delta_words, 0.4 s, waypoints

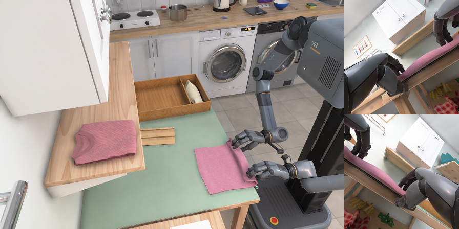R 270 869 775, -82 54 -18, -53 -84 -10, 32, tips 17 23 123, 26 72 125, 6 71 124, -13 40 67. L 301 868 613, -83 54 -11, 53 84 10, 32, tips 17 -23 123, 26 -71 125, 6 -71 125, -13 -40 66. Base. Camera 1699, -3 64 77, 100 5 0

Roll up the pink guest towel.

R left 2 down 3 away 1 tipnear 1 tipleft 4 close 10t500504500i500495499m500495500r500500499 L left 1 down 3 tipnear 1 ccw 1 tipleft 3 close 9t500495500i500505500m500505500r500500501 B500500500
